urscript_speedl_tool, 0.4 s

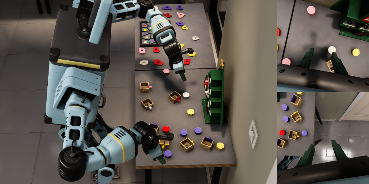R 57 1440 942, 33 94 9, 26 0 -97, 50. L 202 1516 1503, 36 93 1, 2 0 -100, 51. Base. Camera 1639, -2 74 67, 100 3 0

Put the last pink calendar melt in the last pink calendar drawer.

speedl(in_tool([0.000, 0.000, 0.000, 0.00, 0.00, 0.00]), a=5) # right
rq_move(139) # right
speedl(in_tool([-0.138, -0.195, 0.045, 0.00, -0.51, 0.00]), a=5) # left
rq_move(137) # left
set_base([0.000, 0.000, 0.000])
